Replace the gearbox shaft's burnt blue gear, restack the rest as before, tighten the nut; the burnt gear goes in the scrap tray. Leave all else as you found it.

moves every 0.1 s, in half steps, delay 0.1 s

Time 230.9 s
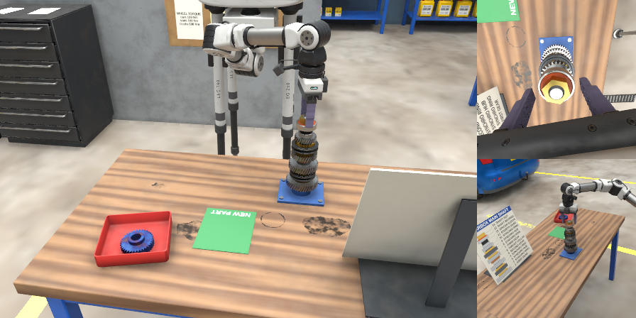C531 R547616496500600500498500600070e483575557

R498440510
R493420524e502484508
R487418548e482482518
R480432566e463476529
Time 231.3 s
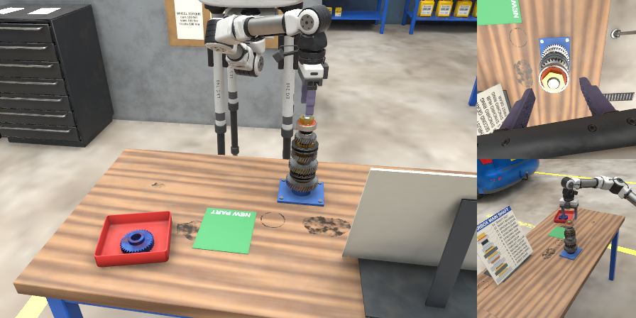C531 R546604498500600500498500600070e485571559

R480452562500500500500
R487470542
R495488520
hold
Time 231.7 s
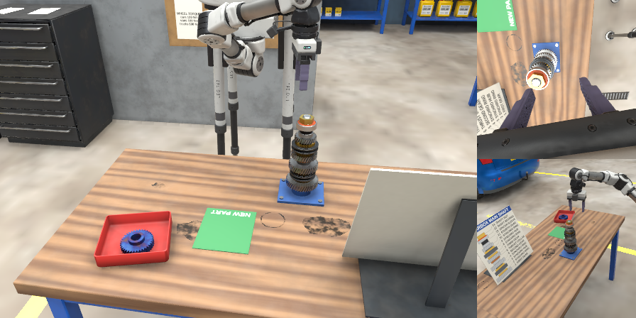C531 R543594509500600499498501600070e478567564

R500500502
hold
hold
hold
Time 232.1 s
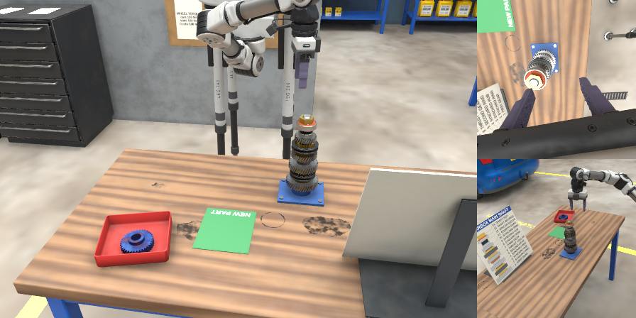C531 R543593510500600500498500600070e478567565

hold
hold
hold
hold
